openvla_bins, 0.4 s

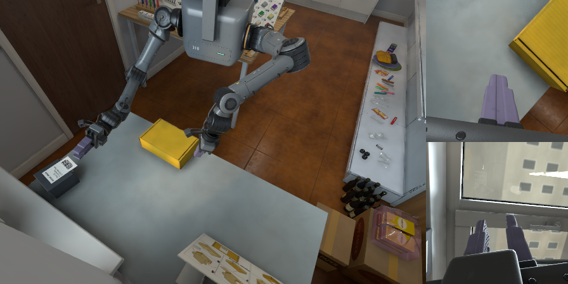R -517 42 848, -31 68 -67, 38 -55 -74, 26. L -62 48 915, -40 57 72, -2 -79 61, 0. Base. Camera 1705, 6 -61 -79

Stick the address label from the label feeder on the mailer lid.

83 134 207 127 203 133 71 128 128 128 128 128 128 0 128 128 128
